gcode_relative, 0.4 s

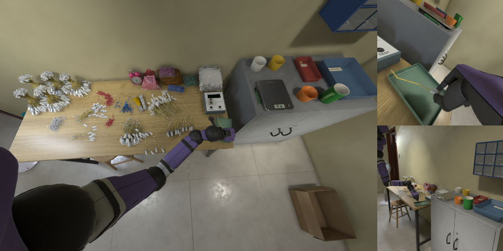R 444 274 62, 2 15 -99, 100 6 3, 0, tips 16 39 122, 16 60 122, 7 33 76, -8 29 68, -17 31 60. Base. Camera 204 56 813, 3 36 -93, 100 -8 0

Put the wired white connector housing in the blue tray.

G91 G1 X11.7 Y11.7 Z62.5 A0.8 B-2.9 C3.9 S0.0
M100 (thumb) 0.9 0.9 -0.3
